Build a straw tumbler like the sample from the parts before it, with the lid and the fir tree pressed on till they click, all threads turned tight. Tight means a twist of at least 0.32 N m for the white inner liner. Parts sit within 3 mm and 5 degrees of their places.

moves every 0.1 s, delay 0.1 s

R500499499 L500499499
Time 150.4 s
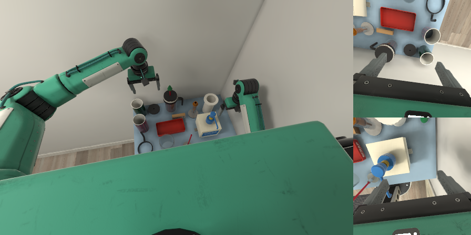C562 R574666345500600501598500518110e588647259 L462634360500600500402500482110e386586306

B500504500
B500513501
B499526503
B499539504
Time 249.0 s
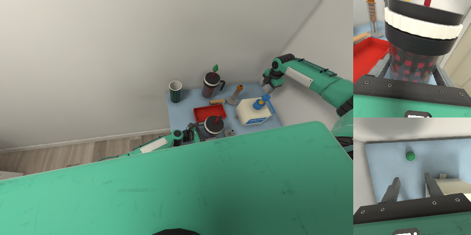C562 R643671389519598504525499403055e638584299 L550681324595518527528500404089e423645260

R512520501501502499500
R503510499501501499500
hold
R499498499
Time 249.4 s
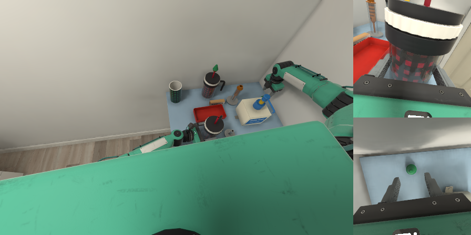C562 R650680391520598504522500402055e634589302 L550681324595518527528500404089e423645260

hold
R499500499
R499505500
R501511500
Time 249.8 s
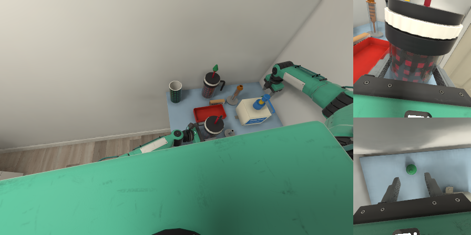C562 R650681391520598504522500403055e634590302 L551681324595518527528500404089e423645261

R502518500
R503522500
R504523500
R504522500
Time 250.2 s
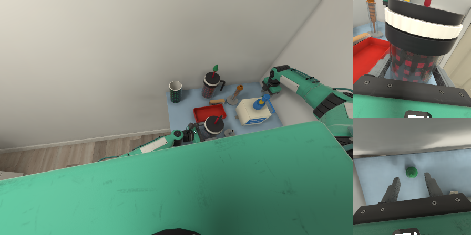C562 R651688391520598504522500403055e630593305 L551681324595518527528500404089e423645260

R503518500
R502512499
R501506499
hold
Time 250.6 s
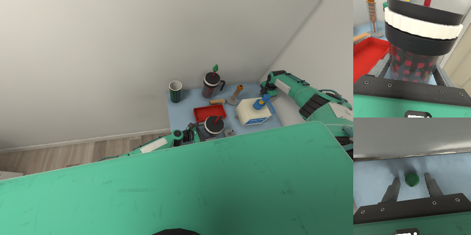C562 R653697392520598504522500403055e623599308 L551681324595518527528500404089e423645260

hold
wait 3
R499497498
hold
hold
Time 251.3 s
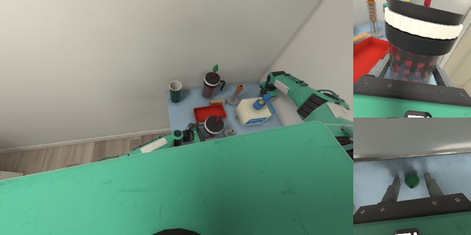C562 R653697392520598505522500403055e624599308 L551681324595518527528500404089e423645260

hold
R499498499500500500460
R499498499500500500460
R499498499500500500460
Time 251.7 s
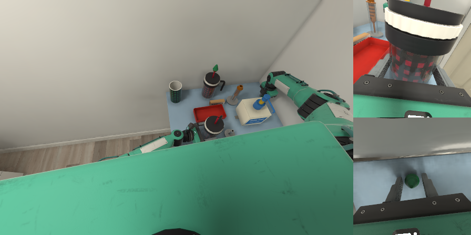C562 R653697392520598504522500403032e624599308 L551681324595518527528500404089e423645260

R499498498500500500490
R498493499501500500490
R496484500501500499490
R490472500
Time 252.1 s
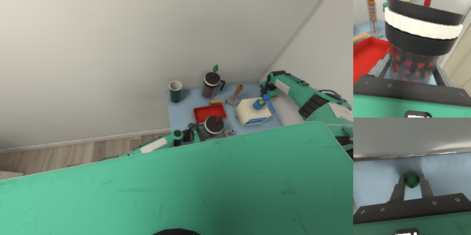C562 R652694392521598505522500403030e626597307 L551681324595518527528500404089e423645260

R479463501500500500500
R471458500e518478493
R465458497
R462459492
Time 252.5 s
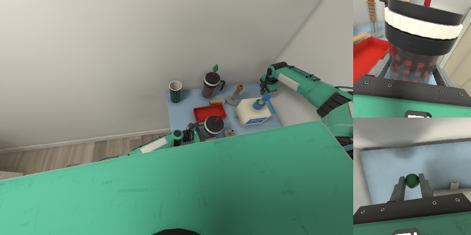C562 R643680393521598505522501403030e632591304 L551681324595518527528500404089e423645260

R460461488
R460463485
R459465483
R459467480
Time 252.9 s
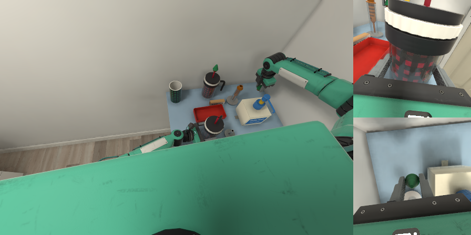C562 R625663387521598505522501403030e640582298 L551681324595518527528500404089e423645261

R459469478
R459470476
R458471474e504491498
R458473472e502492500
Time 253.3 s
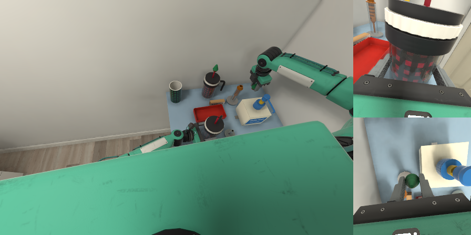C562 R610651378521598505522501403030e643579296 L551681324595518527528500404089e424645261

R459475471e501494501
R459476470
R459477469
R458478467
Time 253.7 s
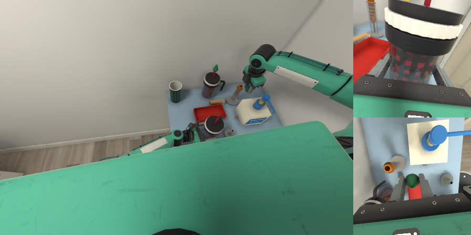C562 R593641366521598505522501403030e644576295 L551681325595518527528500404089e424645261

R459480466
R460481466
R460482465
R461483464
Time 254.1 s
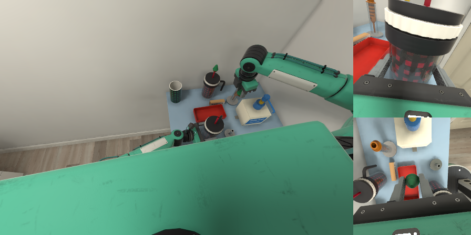C562 R576633352521598505522501403030e642577297 L551681325595518527528500404089e424645261

R461484463
R461486462
R461487460e480513521
R465490463e480506523
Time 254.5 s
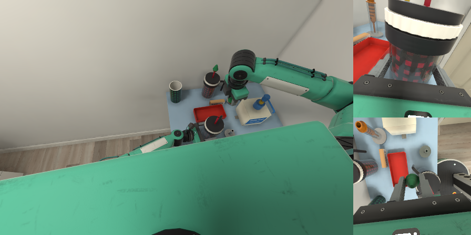C562 R560627337520598505522501403030e637582303 L551681325595518527528500404089e424645261

R469494466e480502523
R478500474e486500517
R487504483e492498510
R495505492e497498504
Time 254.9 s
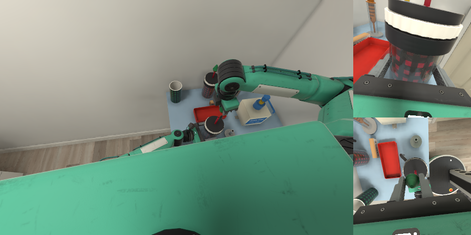C562 R549626324521598505522500403030e629584312 L551681325595518527528500404089e424645261

R498503496
hold
R499499499
hold
hold
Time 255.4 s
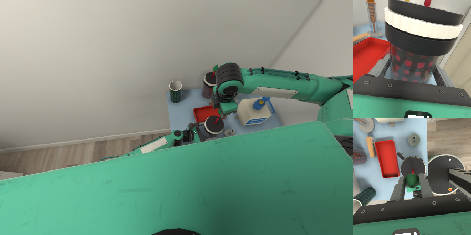C562 R548627323520598505522500403030e629584313 L551681325595518527528500404089e424645261

hold
R499500499
hold
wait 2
R500506499
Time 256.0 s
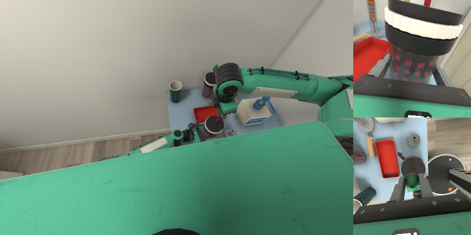C562 R548627323520598505522500403030e628584313 L551681325595518527528500404089e424645261

R500514499
R500519498
R500520498
R499515498
